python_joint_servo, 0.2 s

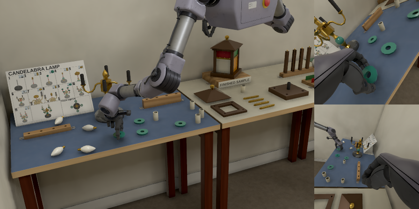R joints 4 47 129 83 -83 -6, 395 -256 376, -21 25 -94, 66 75 5, 0, tips 15 41 124, 21 51 125, 5 49 125, -12 41 60, -27 39 55. L joints -12 34 83 69 -49 -63, 347 427 37, 0 1 -100, -76 65 0, 51, tips 15 -12 124, 23 -78 125, 5 -78 125, -11 -40 63, -27 -38 58. Torso joints 710. Base. Camera -943 1234 831, 71 -58 -40, -65 -76 -5
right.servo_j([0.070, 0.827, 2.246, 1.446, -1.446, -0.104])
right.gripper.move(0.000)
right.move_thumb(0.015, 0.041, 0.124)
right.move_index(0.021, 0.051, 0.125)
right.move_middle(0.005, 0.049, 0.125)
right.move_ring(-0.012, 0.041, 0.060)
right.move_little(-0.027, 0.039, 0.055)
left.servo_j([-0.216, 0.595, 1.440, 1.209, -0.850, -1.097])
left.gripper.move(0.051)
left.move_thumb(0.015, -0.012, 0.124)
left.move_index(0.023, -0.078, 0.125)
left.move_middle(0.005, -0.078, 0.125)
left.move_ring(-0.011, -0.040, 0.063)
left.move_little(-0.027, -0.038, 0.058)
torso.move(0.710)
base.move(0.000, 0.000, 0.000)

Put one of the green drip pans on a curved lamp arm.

right.servo_j([0.071, 0.825, 2.246, 1.444, -1.448, -0.104])
right.move_thumb(0.015, 0.044, 0.123)
right.move_index(0.021, 0.049, 0.124)
right.move_middle(0.005, 0.049, 0.124)
right.move_ring(-0.011, 0.041, 0.060)
left.servo_j([-0.366, 0.738, 1.614, 1.251, -0.756, -0.917])
left.gripper.move(0.036)
left.move_thumb(0.015, -0.023, 0.123)
left.move_index(0.023, -0.072, 0.125)
left.move_middle(0.005, -0.072, 0.124)
left.move_ring(-0.011, -0.040, 0.060)
left.move_little(-0.027, -0.038, 0.056)
